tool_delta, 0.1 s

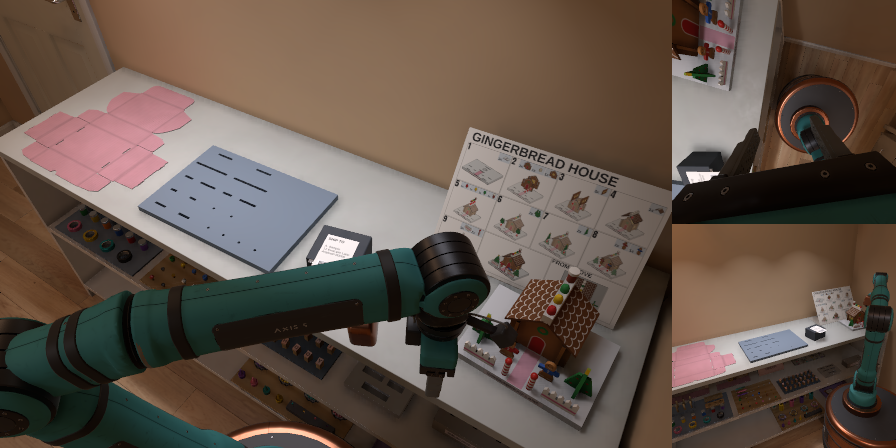R 115 730 399, 1 100 1, -15 1 -99, 70. Camera 959, -3 72 69, 100 5 0

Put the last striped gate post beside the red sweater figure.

R488509508499498500500
